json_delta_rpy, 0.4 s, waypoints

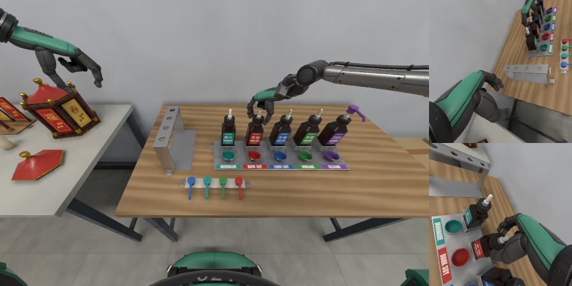R 574 -170 179, 0 0 -100, 75 66 0, 45, tips 15 17 125, 24 77 125, 6 77 126, -10 40 66, -22 39 59. L 520 369 334, 0 0 -100, -68 73 0, 52, tips 15 -13 124, 23 -80 125, 6 -80 125, -10 -40 66, -22 -39 60. Base. Head 0 41. Camera 127 0 520, 68 0 -73, 0 -100 0

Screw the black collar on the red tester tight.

{"right": {"position": {"x": 1.0, "y": -1.1, "z": -1.0}, "rotation": {"roll": 0.2, "pitch": 0.1, "yaw": 44.9}, "thumb": {"thumb_x": 0.0, "thumb_y": -0.5, "thumb_z": 0.0}, "index": {"index_x": -0.2, "index_y": 0.3, "index_z": 0.0}, "middle": {"middle_x": 0.0, "middle_y": 0.7, "middle_z": 0.0}, "ring": {"ring_x": -0.1, "ring_y": 0.0, "ring_z": -0.9}, "little": {"little_x": 0.1, "little_y": 0.0, "little_z": 0.3}}, "left": {"position": {"x": 0.3, "y": 0.1, "z": -0.2}, "grip": 0.55, "thumb": {"thumb_x": -0.1, "thumb_y": -0.1, "thumb_z": 0.0}, "index": {"index_x": 0.0, "index_y": 0.4, "index_z": 0.0}, "middle": {"middle_x": 0.0, "middle_y": 0.1, "middle_z": 0.0}, "ring": {"ring_x": -0.1, "ring_y": -0.5, "ring_z": 0.1}, "little": {"little_x": 0.3, "little_y": 0.0, "little_z": 0.1}}}
